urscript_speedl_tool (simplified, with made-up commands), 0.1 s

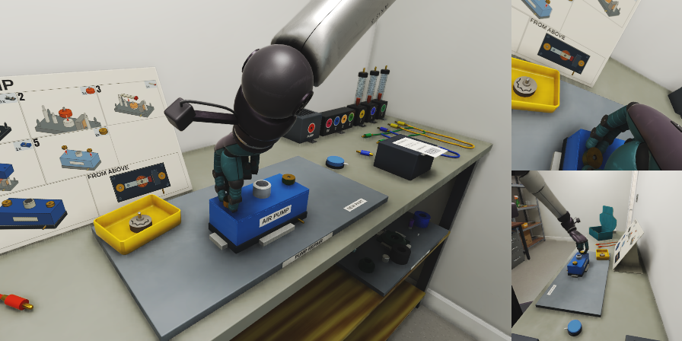R -29 273 443, -1 100 -1, -35 1 94, 19, tips 15 29 125, 24 62 125, 6 64 125, -10 41 61, -22 40 55. Camera 369, 2 45 90, 100 -5 0

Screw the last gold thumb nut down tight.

speedl(in_tool([0.000, 0.000, 0.000, -0.01, 0.01, 1.86]), a=5)
rq_move(245)
set_thumb([0.000, 0.000, 0.000])
set_index([0.000, 0.000, 0.000])
set_middle([0.000, 0.000, 0.000])
set_ring([0.000, 0.000, 0.000])
set_little([0.000, 0.000, 0.000])
